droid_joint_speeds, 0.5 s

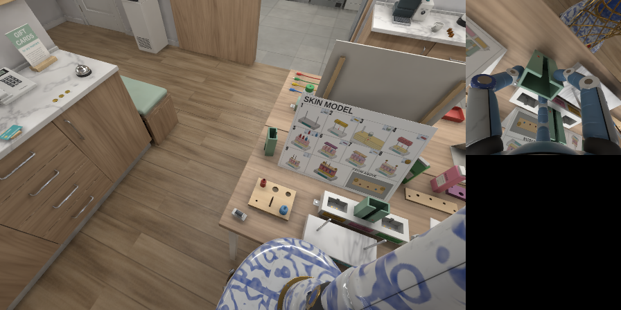R joints 14 18 -36 129 16 37 -160, 297 -251 105, 0 -1 -100, -15 99 -1, 47, tips 0 -43 146, 24 14 146, -22 12 146. Torso joints 578. Base. Camera 6 181 732, 53 24 -81, 41 -91 0

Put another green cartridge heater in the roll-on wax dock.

[-0.15, -0.18, -0.07, -0.12, -0.20, 0.25, 0.28, 0.77, 0.000, 0.000, 0.000, 0.000, 0.000, 0.000, 0.000, 0.000, 0.000, 0.000, 0.000, 0.000, 0.000]
